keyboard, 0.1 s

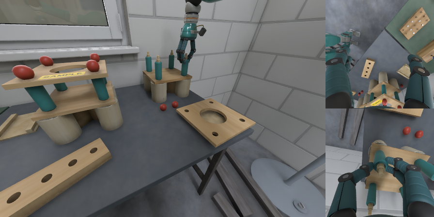R 118 108 598, -3 100 -2, -77 -3 -64, 23, tips 0 -20 144, 12 20 146, -12 20 146. L -461 10 -81, 0 100 0, -89 0 45, 126, tips 0 75 146, 12 -74 147, -12 -74 147. Base. Head -43 34. Camera 304, 0 57 82, 100 0 0

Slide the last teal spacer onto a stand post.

R> x15 index 0 -2 -2 middle 0 -2 -1
